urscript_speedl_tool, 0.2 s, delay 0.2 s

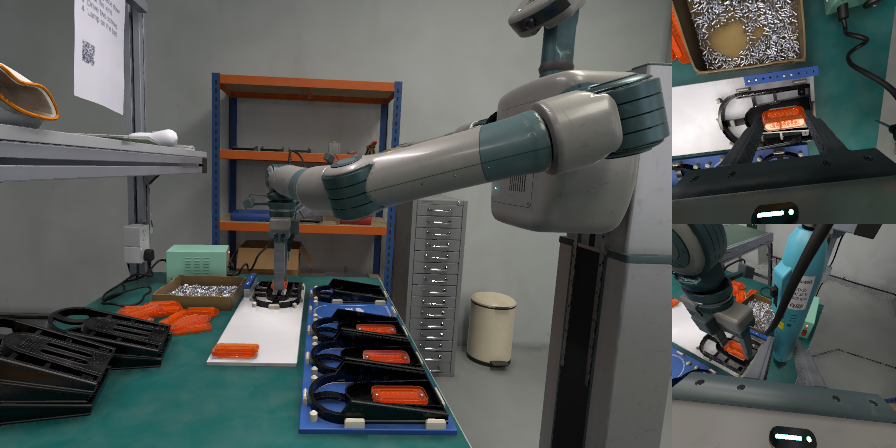R -128 150 1189, -76 58 -31, -37 1 93, 36. L -131 289 1044, 0 100 0, -5 0 100, 76. Base. Camera 328, 0 13 99, 100 -4 0

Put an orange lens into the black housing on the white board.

speedl(in_tool([0.000, 0.000, 0.000, 0.00, 0.00, 0.00]), a=5) # right
rq_move(204) # right
speedl(in_tool([-0.001, 0.000, 0.015, 0.00, 0.00, 0.00]), a=5) # left
rq_move(112) # left
set_base([0.000, 0.000, 0.00])
